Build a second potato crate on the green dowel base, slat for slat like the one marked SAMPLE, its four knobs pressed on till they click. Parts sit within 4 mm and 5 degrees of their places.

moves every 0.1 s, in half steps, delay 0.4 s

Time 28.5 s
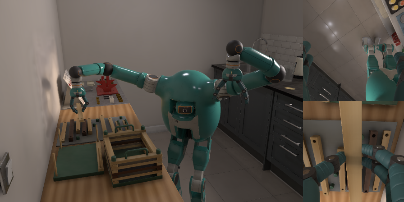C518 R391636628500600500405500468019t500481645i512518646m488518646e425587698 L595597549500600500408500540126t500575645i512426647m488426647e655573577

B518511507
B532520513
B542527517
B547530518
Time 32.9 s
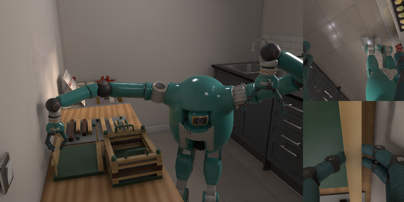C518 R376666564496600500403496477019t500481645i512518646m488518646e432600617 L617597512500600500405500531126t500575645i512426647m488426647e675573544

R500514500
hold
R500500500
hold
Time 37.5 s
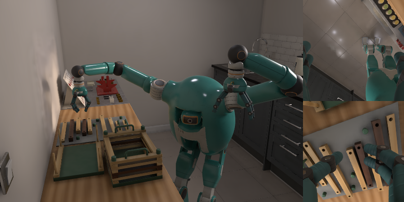C518 R392636634500600500400500503033t500474646i512524647m488524647e446585687 L583597504501600500416501555126t500575645i512426647m488426647e647573520

R494516550500492496500
R493530570500490494500
R492542578499488492500
R492550580499486492500
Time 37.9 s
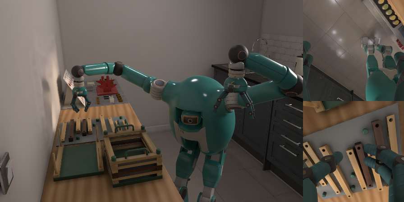C518 R392636633500600500400500503033t500474646i512524647m488524647e446585686 L583597504501600500416500554126t500575645i512426647m488426647e648573520

R490552577500488494500
R490550575500488494500
R492550572500488494500
R493548568502490494500
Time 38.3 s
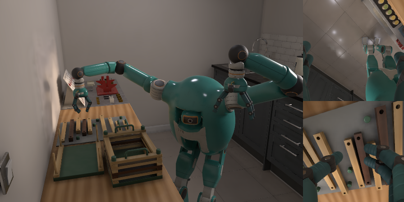C518 R391642647504600500400504495033t500474646i512524647m488524647e450583691 L583597504500600500416500554126t500575645i512426647m488426647e648573520

R493546562502490494500
R496546550500492496500
R497542538500494498500
R498526522
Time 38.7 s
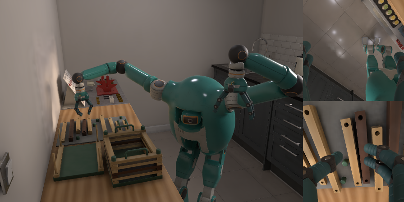C518 R389654663509600501401509486033t500474646i512524647m488524647e451583693 L583597504500600500416500554126t500575645i512426647m488426647e648573520

hold
hold
hold
hold
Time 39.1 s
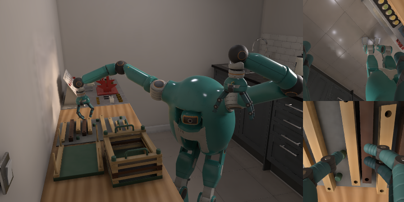C518 R388663675513599502403513480033t500474646i512524647m488524647e450584693 L583597504501600500416500554126t500575645i512426647m488426647e648573520

R500522500500498500500
R502544500500496500500
R502544498
R500532498500498500500
R500524500
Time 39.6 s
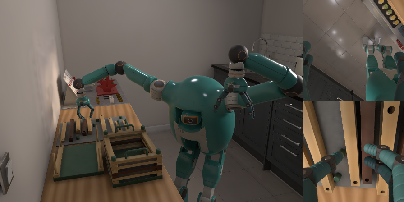C518 R387664676512599503403513479033t500474646i512524647m488524647e450584692 L583597504501600500416500554126t500575645i512426647m488426647e648573520

R500520504
R496512520
R493506540
R490506549m500502501
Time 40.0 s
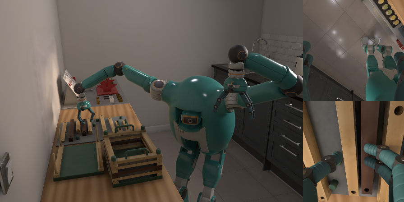C518 R388673676512599503403513477033t500474646i512524647m488524647e448586691 L583597504501600500416500554126t500575645i512426647m488426647e648573520

R488506549i500502501m500503501
R488506549i500503501
R490506549m500504501
R490506551i500504501
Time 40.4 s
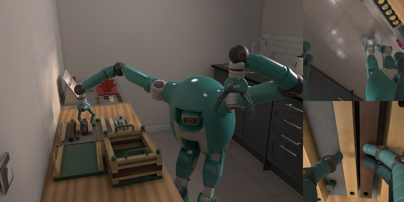C518 R387675679512599503403512477031t500474646i512523646m488523646e448586690 L584597504500600500416500554126t500575645i512426647m488426647e648573520

R490506551m500504501
R490506549i500504501m500504501
R490504547m500504502
R494490532m500504502
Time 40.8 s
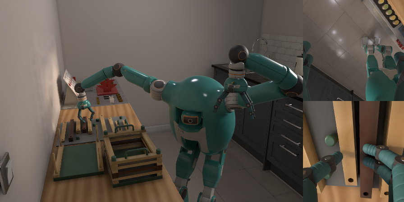C518 R384675689512599503403512477031t500474646i512523646m488523646e447588689 L584597504500600500416500554126t500575645i512426647m488426647e648573520

R497472512
R500456496i500500501m500501500
R503452492i500498500m500498499
R502470494
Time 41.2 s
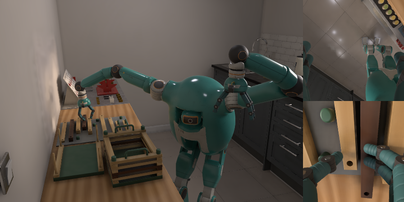C518 R382675699512599503404512477032t500474646i512524646m488524646e444590687 L584597504500600500416500554126t500575645i512426647m488426647e648573520

R500490498
R500500500500500500500
hold
R500500500
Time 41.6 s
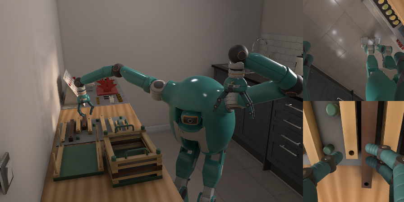C518 R382667700512599503404513477035t500474646i512526647m488526647e446588689 L583597504501600500416500554126t500575645i512426647m488426647e648573520

R500498498500498500500
R500492494500484502500
R503486490500470502500e517494519
R505488486500464502500e518496522
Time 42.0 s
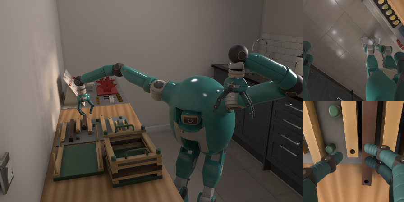C518 R382665700512599503403513477033t500474646i512525647m488525647e447587690 L583597504501600500416500554126t500575645i512426647m488426647e648573520

R505494484498462504500e517492517
R505496486498462504500
R505496486498462502500
R505498484498462502500
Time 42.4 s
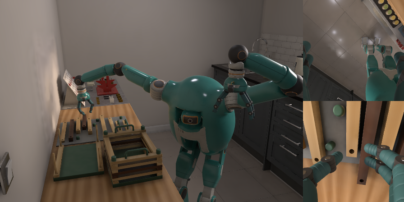C518 R382663698510599505408511463033t500474646i512525647m488525647e449586692 L583597504501600500416500554126t500575645i512426647m488426647e648573520

R505500486498462502500
R505500486498462502500
R505500486498462502500
R505498486496462502500
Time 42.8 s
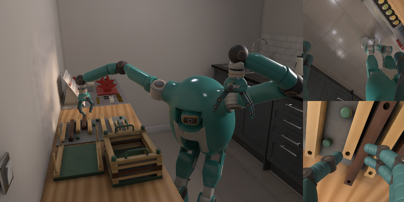C518 R383663695507600506422509438033t500474646i512525647m488525647e452585695 L583597504501600500416500554126t500575645i512426647m488426647e648573520

R505500486496462502500
R505500486498462502500
R505500486498464502500
R505500486496464500500
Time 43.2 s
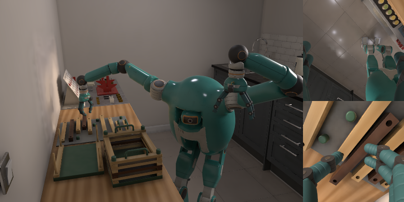C518 R384662693504600506440507420033t500474646i512525647m488525647e454584697 L583597504501600500416500554126t500575645i512426647m488426647e648573520

R505500486496462500500
R505500488498462500500
R505500488498462502500
R505500486498462500500
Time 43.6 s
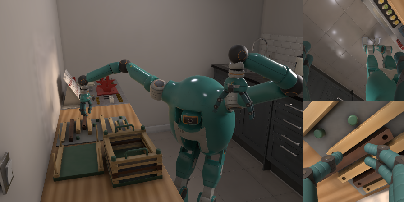C518 R385662690501600505465505407033t500474646i512525647m488525647e456583699 L583597504501600500416500554126t500575645i512426647m488426647e648573520

R505500486498462500500
R505502484498462500500
R505500486498462500500
R505500486498462500500
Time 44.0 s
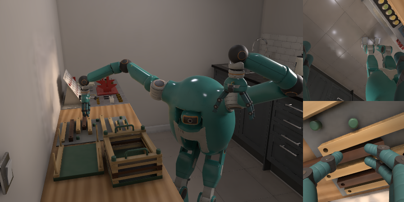C518 R386662687500600503497503400033t500474646i512525647m488525647e457583700 L583597504501600500416500554126t500575645i512426647m488426647e648573520

R505500486498462500500
R503500486498462500500
R503500486498462498500
R505500488498464498500
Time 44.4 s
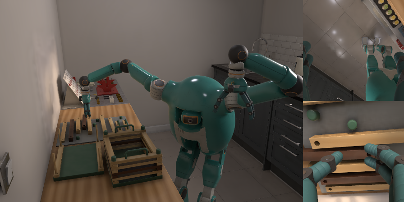C518 R388662684499600502526502403033t500474646i512525647m488525647e458583701 L583597504501600500416500554126t500575645i512426647m488426647e648573520

R505500486498464500500e502510506
R505500486498462500500
R505500488500462500500
R505500488500462500500
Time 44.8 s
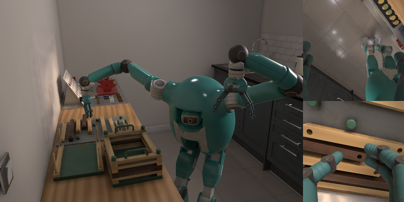C518 R388662681500600500552500415033t500474646i512525647m488525647e458584701 L583597504501600500416500554126t500575645i512426647m488426647e648573520

R503500486500462498500
R503500486500462498500
R505502486498462500500
R505502486498462500500
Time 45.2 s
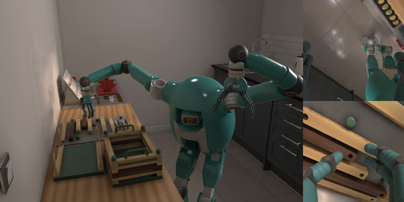C518 R390662678500600500574500433033t500474646i512525647m488525647e459585702 L583597504501600500416500554126t500575645i512426647m488426647e648573520

R505500486500462500500
R503500484500462500500
R503502486500462500500
R505502486500462500500
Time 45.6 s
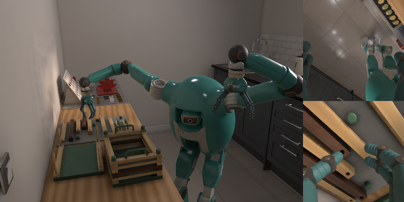C518 R391663675501600499590499457033t500474646i512525647m488525647e458585702 L583597504501600500416500554126t500575645i512426647m488426647e648573520

R505502486500462500500
R505504486498462498500
R505506486498464498500
R503510486500464500500
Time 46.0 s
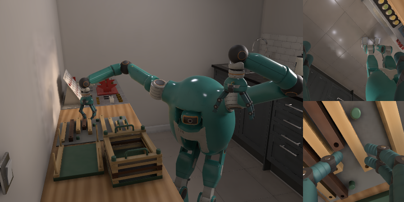C518 R391663672501600500599499484033t500474646i512525647m488525647e458586702 L583597504501600500416500554126t500575645i512426647m488426647e648573520

R503514488500466500500
R503510492500478500500
R502504498
hold
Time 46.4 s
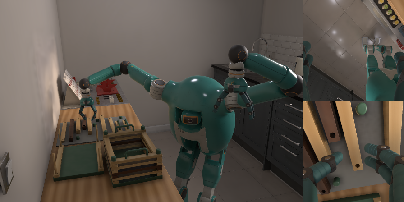C518 R393664669502600500599498513033t500474646i512525647m488525647e457586701 L583597504501600500416500554126t500575645i512426647m488426647e648573520

hold
R498524502500502500500
R498548502e489510493
R498550502500502500500
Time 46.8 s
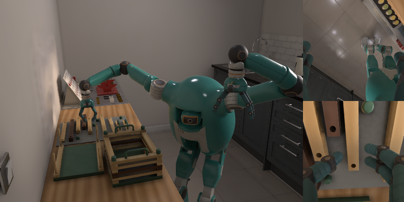C518 R393666667502600501597498526033t500474646i512525647m488525647e456586700 L583597504501600500416500554126t500575645i512426647m488426647e648573520

R500540502
R500532500
R500526500
R500516500
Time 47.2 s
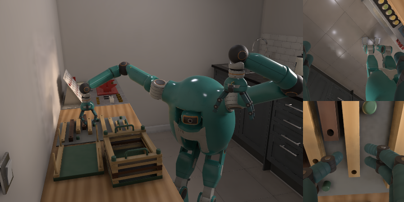C518 R393672668502600501597498525033t500474646i512525647m488525647e455587700 L583597504501600500416500554126t500575645i512426647m488426647e648573520

hold
hold
hold
Rt500505500i500494500m500494500
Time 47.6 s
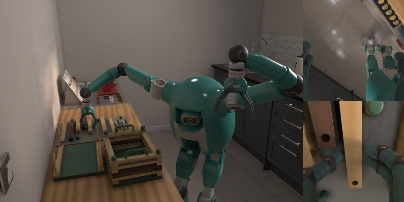C518 R393678668502600501597498525033t500474646i512525647m488525647e453588698 L583597504501600500416500554126t500575645i512426647m488426647e648573520

hold
Rt500505500i500494500
Rt500505500i500494500m500494500
Rt500501500i500499500m500494500
Rt500506498i500495498m500496498
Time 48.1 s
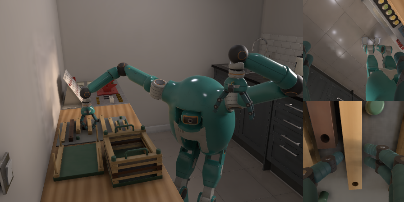C518 R393679668502600501597498525029t500476646i512522647m488523647e453588697 L583597504501600500416500554126t500575645i512426647m488426647e648573520

Rt500518493i500486495m500488495
Rt500528486i500478491m500480491
R500494500t500530484i500476489m500477490
R500480500t500530484i500475489
R500464500t500529485m500476490
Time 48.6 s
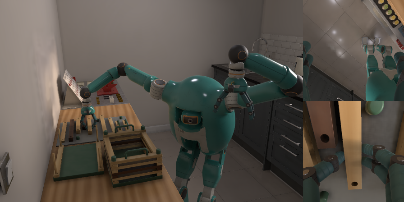C518 R393679668502600501597498525022t500479646i512519647m488518647e453588698 L583597504501600500416500554126t500575645i512426647m488426647e648573520

R500452500
R500444500
R500438500
R500452500
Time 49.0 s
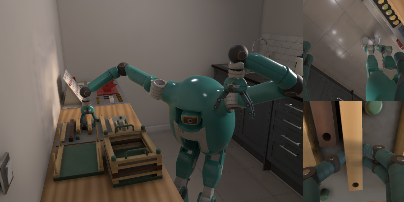C518 R393676668502600501597498525019t500482645i512518647m488518646e453588698 L583597504501600500416500554126t500575645i512426647m488426647e648573520

R500478502
hold
hold
R500500498
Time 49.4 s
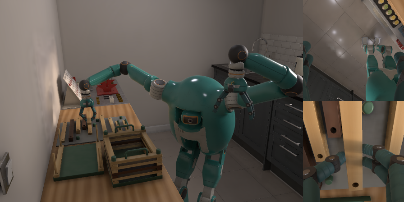C518 R393664668502600500597498525019t500482645i512518647m488518646e456586701 L583597504501600500416500554126t500575645i512426647m488426647e648573520

R497496488502508500500
R495488467502522500500
R492484453500532500500
R490484447500534500500
R490484449500536498500
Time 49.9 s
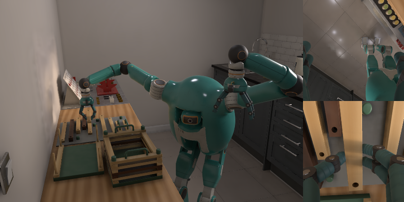C518 R393662668502600501597498525019t500482645i512518647m488518646e457586701 L583597504501600500416500554126t500575645i512426647m488426647e648573520

R490482449500536498500
R492482449502536500500
R492484449502536500500
R490484449500534500500
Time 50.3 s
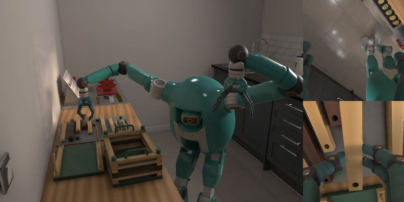C518 R391659659502600501600498504019t500482645i512518647m488518646e453586697 L583597504501600500416500554126t500575645i512426647m488426647e648573520

R490482449500534500500
R490482449500536500500
R492484451500536498500
R492484449500534498500
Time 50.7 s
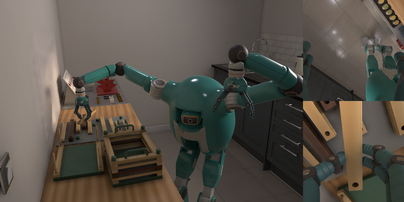C518 R389656648503600500597497477019t500482645i512518647m488518646e448586691 L583597504501600500416500554126t500575645i512426647m488426647e648573520

R490484449500534500500
R490482449500536500500
R490482449500536500500
R490484449500534500500
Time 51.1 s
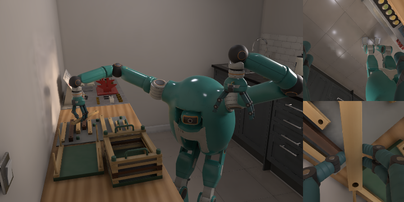C518 R387652637504600499588496452019t500482645i512518647m488518646e444587685 L583597504501600500416500554126t500575645i512426647m488426647e648573520

R492484449500534500500
R492484449500536500500
R490486449500536500500
R490488449500536500500e487498455
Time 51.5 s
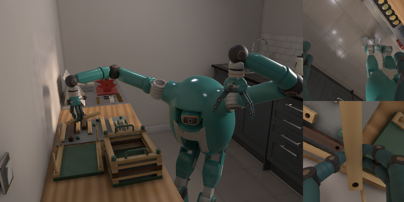C518 R386649627504600498574496433019t500482645i512518647m488518646e440589677 L583597504501600500416500554126t500575645i512426647m488426647e648573520

R492490449500534500500
R492498451500532500500
R491512457500530500500
R494516469500522500500
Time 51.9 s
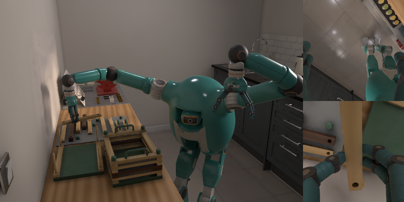C518 R384645614503600497551496414019t500482645i512518647m488518646e436590668 L583597504501600500416500554126t500575645i512426647m488426647e648573520

R497508486500510500500
hold
hold
hold
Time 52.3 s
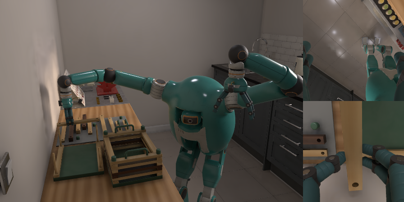C518 R382645604503600496528496404019t500482645i512518647m488518646e434590659 L583597504501600500416500554126t500575645i512426647m488426647e648573520

R498504502498500500500
R496510502496500500500
R498514502
R500518500
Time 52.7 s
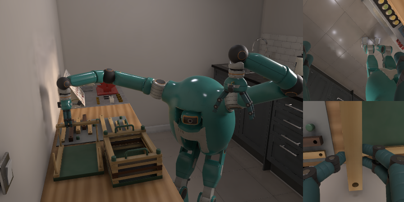C518 R382646602502600496523496403019t500482645i512518647m488518646e434591657 L583597504501600500416500554126t500575645i512426647m488426647e648573520

R500530500
R500546500
R502564500
R502578500
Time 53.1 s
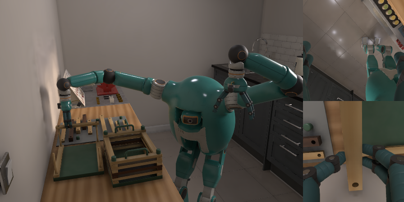C518 R381648602502600495523494403019t500482645i512518647m488518646e434591658 L583597504501600500416500554126t500575645i512426647m488426647e648573520

R500582500
R500576500
R500556500498502500500e497512492
R500536500t500528486i500474488m500476489
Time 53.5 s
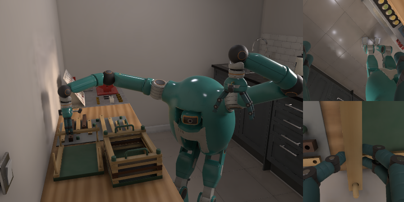C518 R381660602502600495523494403019t500482645i512518647m488518646e433594658 L583597504501600500416500554126t500575645i512426647m488426647e648573520

R500516498500500500500
hold
R500500500
hold
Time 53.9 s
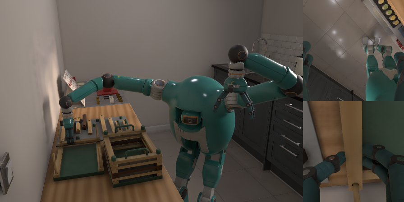C518 R381674602503600495523494403019t500482645i512518647m488518646e432598657 L583597504501600500416500554126t500575645i512426647m488426647e648573520

R500498502
R499498510
R497500518
R496500524
R496500528
R496500528
